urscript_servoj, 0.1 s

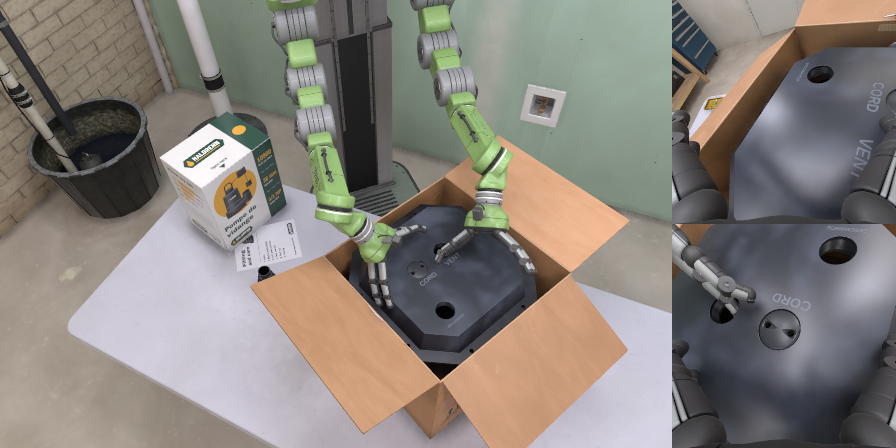R joints 8 42 34 26 68 -104 76, 749 -147 362, 31 53 -79, 69 -70 -20, 126, tips 18 -101 127, 18 103 128, -18 103 128, -18 -103 128. L joints -10 37 39 23 35 -55 58, 840 0 398, 73 -39 -57, -62 -71 -31, 126, tips 19 101 127, 18 -101 129, -18 -101 129, -18 113 117. Torso joints 588. Camera 1373 -422 1387, -62 12 -78, 30 95 -9
servoj([0.1410, 0.7370, 0.5960, 0.4498, 1.1806, -1.8172, 1.3294]) # right
rq_move(0) # right
set_thumb([0.018, -0.101, 0.127]) # right
set_index([0.018, 0.103, 0.128]) # right
set_middle([-0.018, 0.103, 0.128]) # right
set_ring([-0.018, -0.103, 0.128]) # right
servoj([-0.1738, 0.6510, 0.6880, 0.4070, 0.6080, -0.9684, 1.0115]) # left
rq_move(0) # left
set_thumb([0.019, 0.101, 0.127]) # left
set_index([0.018, -0.101, 0.129]) # left
set_middle([-0.018, -0.101, 0.129]) # left
set_ring([-0.018, 0.113, 0.117]) # left
set_torso([0.588])

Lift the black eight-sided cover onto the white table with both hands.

servoj([0.1222, 0.7316, 0.5892, 0.4502, 1.2003, -1.8200, 1.2989]) # right
set_thumb([0.018, -0.102, 0.126]) # right
set_index([0.018, 0.084, 0.139]) # right
set_middle([-0.018, 0.083, 0.140]) # right
servoj([-0.2227, 0.6439, 0.7026, 0.3980, 0.4679, -0.8840, 1.1801]) # left
set_thumb([0.019, 0.102, 0.127]) # left
set_index([0.018, -0.102, 0.128]) # left
set_middle([-0.018, -0.102, 0.128]) # left
set_ring([-0.018, 0.113, 0.113]) # left
set_torso([0.597])
